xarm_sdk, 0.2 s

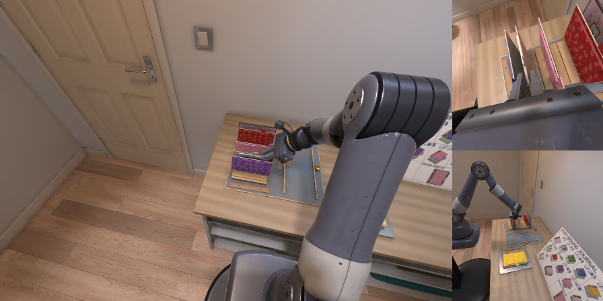R 507 128 130, 1 64 -77, 100 1 2, 15. Base. Camera 16 171 731, 62 14 -77, 22 -97 0
arm.set_servo_cartesian([506.6, 128.0, 130.5, 178.2, -40.0, 91.9])
arm.set_gripper_position(116)
base.move(0.0, 0.0, 0.0)

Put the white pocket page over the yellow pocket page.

arm.set_servo_cartesian([506.5, 127.7, 124.0, 178.1, -39.9, 91.8])
base.move(0.0, -0.1, 0.0)
